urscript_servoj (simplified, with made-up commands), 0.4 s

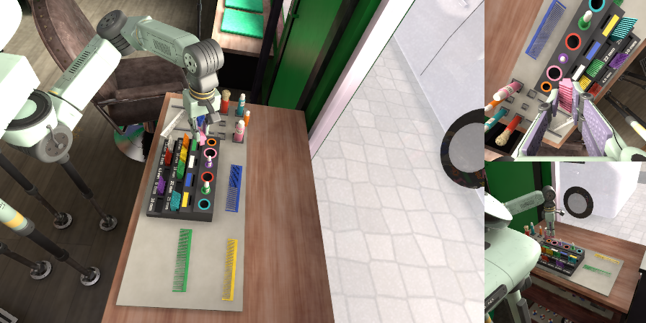R joints -70 110 65 106 63 106 13, 636 83 187, 0 1 -100, -85 -53 -1, 20. Torso joints 609. Base. Camera 683 -438 798, 11 57 -81, 99 4 16
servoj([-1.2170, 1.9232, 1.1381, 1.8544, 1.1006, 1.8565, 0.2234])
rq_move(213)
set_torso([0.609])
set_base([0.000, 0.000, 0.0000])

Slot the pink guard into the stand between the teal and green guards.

servoj([-1.0728, 1.9015, 1.0937, 2.0057, 1.0514, 1.8341, 0.3410])
rq_move(226)
set_base([0.000, 0.000, 0.0001])
